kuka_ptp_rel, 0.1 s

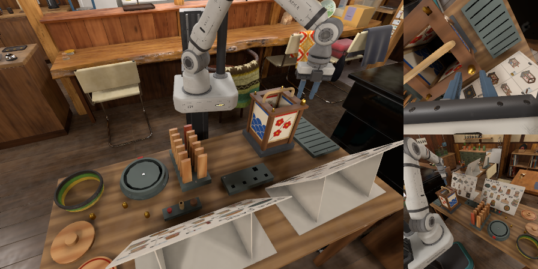R joints -50 23 98 0 59 -115, 402 407 286, 0 1 -100, 27 96 1, 33. Torso joints 544. Base. Camera 1044 -35 693, -74 4 -67, 7 100 -2

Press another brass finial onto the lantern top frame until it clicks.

PTP_REL {A1 1.81, A2 -1.19, A3 1.13, A4 -0.02, A5 -0.05, A6 -0.91}
